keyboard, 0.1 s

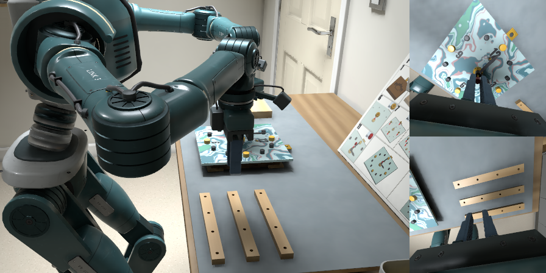R 56 377 708, 0 100 1, 11 1 -99, 21. L 91 402 978, 0 100 0, 60 0 -80, 11. Base. Camera 498, 0 41 91, 100 0 0

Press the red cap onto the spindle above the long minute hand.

R> x1 L> d1 f1 w1 x4
